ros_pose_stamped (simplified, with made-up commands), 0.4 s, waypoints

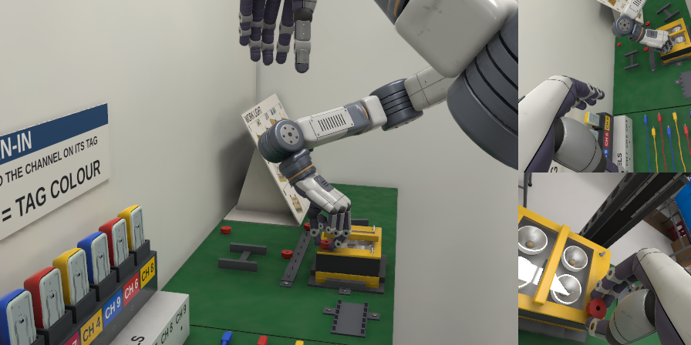R 419 -157 90, 0 0 -100, -98 21 0, 18, tips 16 22 125, 25 56 126, 7 55 126, -10 40 66, -21 39 59. L 440 270 479, 0 0 -100, -42 91 0, 96, tips 15 12 123, 21 -106 124, 4 -106 125, -13 -107 122, -28 -104 102. Base. Camera 307 1038 538, 20 -95 -25, -98 -22 2
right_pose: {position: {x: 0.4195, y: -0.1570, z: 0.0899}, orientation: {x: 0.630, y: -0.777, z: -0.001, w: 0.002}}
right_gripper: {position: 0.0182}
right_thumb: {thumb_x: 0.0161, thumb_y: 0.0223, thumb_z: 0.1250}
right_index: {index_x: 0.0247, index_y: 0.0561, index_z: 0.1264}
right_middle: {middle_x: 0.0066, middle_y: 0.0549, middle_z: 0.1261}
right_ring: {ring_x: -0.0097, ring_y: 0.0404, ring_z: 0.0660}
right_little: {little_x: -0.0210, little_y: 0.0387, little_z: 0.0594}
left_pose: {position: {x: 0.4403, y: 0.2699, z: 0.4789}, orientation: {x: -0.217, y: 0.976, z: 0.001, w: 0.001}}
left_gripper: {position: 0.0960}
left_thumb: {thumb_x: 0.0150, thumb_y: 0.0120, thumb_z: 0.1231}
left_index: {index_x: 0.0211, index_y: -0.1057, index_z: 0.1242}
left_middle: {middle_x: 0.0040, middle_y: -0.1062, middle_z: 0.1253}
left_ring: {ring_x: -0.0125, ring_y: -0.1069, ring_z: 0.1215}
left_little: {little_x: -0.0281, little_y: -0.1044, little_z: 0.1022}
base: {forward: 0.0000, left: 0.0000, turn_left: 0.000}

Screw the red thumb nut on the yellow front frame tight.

right_pose: {position: {x: 0.4196, y: -0.1569, z: 0.0892}, orientation: {x: 0.315, y: -0.949, z: 0.000, w: -0.001}}
right_gripper: {position: 0.0000}
right_thumb: {thumb_x: 0.0188, thumb_y: 0.0530, thumb_z: 0.1152}
right_index: {index_x: 0.0216, index_y: 0.0432, index_z: 0.1200}
right_middle: {middle_x: 0.0056, middle_y: 0.0426, middle_z: 0.1186}
right_ring: {ring_x: -0.0097, ring_y: 0.0404, ring_z: 0.0630}
right_little: {little_x: -0.0210, little_y: 0.0387, little_z: 0.0574}
left_pose: {position: {x: 0.4404, y: 0.2699, z: 0.4789}, orientation: {x: -0.217, y: 0.976, z: 0.001, w: 0.001}}
base: {forward: 0.0000, left: 0.0001, turn_left: 0.000}
